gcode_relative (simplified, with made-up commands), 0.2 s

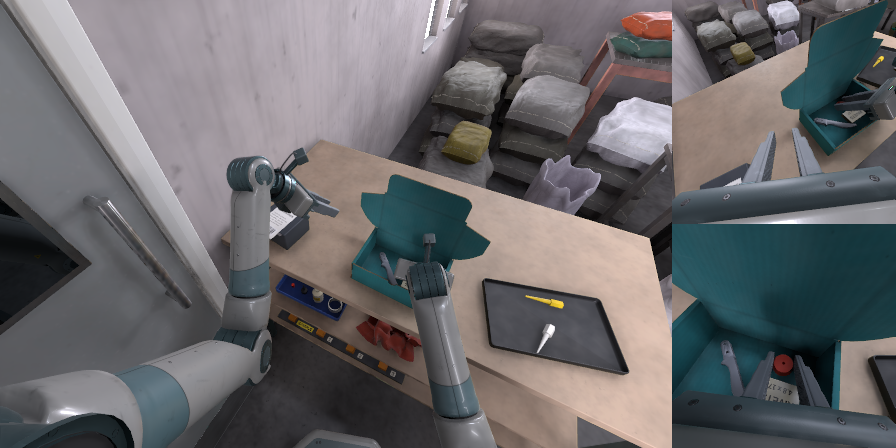R 619 -157 27, 63 -13 -77, -21 -98 0, 36. L 668 108 189, 46 -50 -73, -73 -68 0, 30. Base. Camera 133 11 739, 66 10 -75, 14 -99 0

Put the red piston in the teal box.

T1 G91 G1 X0.2 Y0.4 Z-0.9 A0.0 B0.0 C0.0 S28.4
